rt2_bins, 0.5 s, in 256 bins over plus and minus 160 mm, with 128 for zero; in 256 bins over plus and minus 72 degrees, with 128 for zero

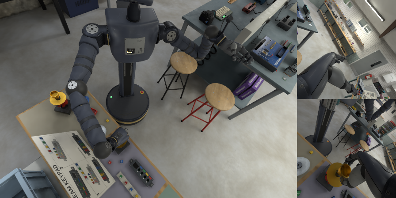R 598 -182 1019, 0 0 -100, -64 77 1, 40, tips 14 18 124, 23 72 125, 6 72 125, -10 41 64, -22 39 58. L 429 484 1370, 100 -9 -3, -8 -99 14, 96, tips 15 12 123, 21 -106 124, 4 -106 125, -13 -107 122, -28 -104 102. Base. Camera 791 -183 1847, -42 24 -87, 25 96 14

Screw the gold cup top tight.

0 129 128 127 128 128 34 194 129 137 125 128 122 126 127 122 126 128 128 125 128 128 125 128 128 128 128 128 128 0 128 128 128 128 128 128 128 128 128 128 128 128 128 128 128 128 128 128
